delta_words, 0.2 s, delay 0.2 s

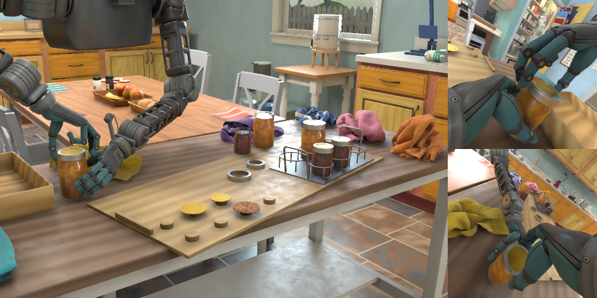R -381 374 1167, 1 100 1, 90 -1 43, 79, tips 15 0 124, 24 93 126, 6 94 126, -10 40 66. L -379 448 1170, -81 45 -38, -42 2 91, 86, tips 15 4 124, 21 -97 126, 4 -97 126, -12 -98 122. Base. Camera 496, 0 30 95, 100 -1 0

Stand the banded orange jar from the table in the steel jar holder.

R left 8 down 8 away 3 open 1t500499500i500500500m500500500r500500500 L right 0t500500500i500500500r500500500 B500500500
